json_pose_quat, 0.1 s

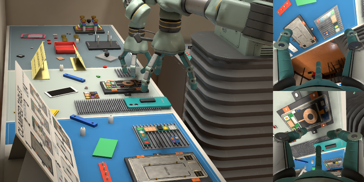R 396 -157 83, 0 0 -100, -65 76 0, 57, tips 0 -43 145, 29 16 135, -28 16 134. L 409 262 221, 0 0 -100, 0 -100 0, 142, tips 0 82 147, 71 -41 147, -71 -41 147. Base. Camera 786 1410 696, -23 -89 -39, -97 22 6
{"right": {"position": [0.396, -0.157, 0.083], "rotation": [0.001, 0.346, -0.938, -0.001], "gripper": 0.057, "thumb": [0.000, -0.043, 0.145], "index": [0.029, 0.016, 0.135], "middle": [-0.028, 0.016, 0.134]}, "left": {"position": [0.409, 0.262, 0.221], "rotation": [0.000, -1.000, 0.000, 0.001], "gripper": 0.142, "thumb": [0.000, 0.082, 0.147], "index": [0.071, -0.041, 0.147], "middle": [-0.071, -0.041, 0.147]}, "base": [0.000, 0.000, 0.000]}

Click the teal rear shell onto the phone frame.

{"right": {"position": [0.393, -0.142, 0.080], "rotation": [0.001, 0.364, -0.931, -0.001], "gripper": 0.047, "thumb": [0.000, -0.032, 0.134], "index": [0.027, 0.016, 0.133], "middle": [-0.027, 0.015, 0.132]}}
